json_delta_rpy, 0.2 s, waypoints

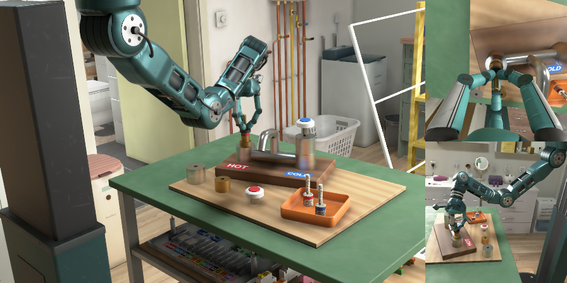R 591 148 157, 0 0 -100, -32 -95 0, 4, tips 0 -11 152, 9 5 152, -9 5 152. Base. Camera -512 -925 631, 63 70 -32, 73 -68 -6

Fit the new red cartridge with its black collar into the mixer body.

{"arm": {"position": {"x": -1.1, "y": -1.0, "z": -7.5}, "grip": 0.00, "thumb": {"thumb_x": 0.0, "thumb_y": 7.7, "thumb_z": -3.9}, "index": {"index_x": -10.2, "index_y": -6.0, "index_z": -5.7}, "middle": {"middle_x": 10.1, "middle_y": -6.0, "middle_z": -5.6}}, "base": {"forward": 0.1, "left": 0.0, "turn_left": 0.0}}
